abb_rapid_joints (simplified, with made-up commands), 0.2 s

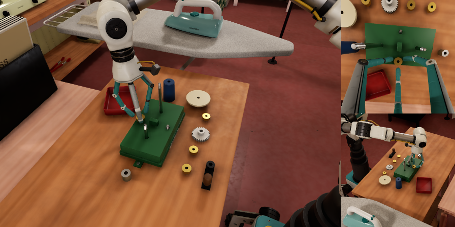R joints 122 13 -129 71 -52 74 152, 610 -6 73, -10 -1 -99, 33 94 -5, 35, tips 0 -24 199, 21 12 199, -20 12 200. Torso joints 245. Camera 286 424 598, 32 -64 -70, -90 -44 -1
MoveAbsJ [121.8,13.0,-129.1,71.3,-51.5,74.3,151.9], v10, fine, tool0;
g_MoveTo 34.9;
Set_thumb [0.0,-24.0,199.3];
Set_index [20.8,11.6,199.2];
Set_middle [-20.4,11.8,199.6];
Set_torso [245.2];

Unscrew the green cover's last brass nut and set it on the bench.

MoveAbsJ [122.8,12.3,-131.4,72.0,-49.6,72.6,165.4], v50, fine, tool0;
g_MoveTo 35.1;
Set_thumb [0.0,-24.1,199.3];
Set_index [21.0,11.6,199.1];
Set_middle [-20.7,12.1,199.7];
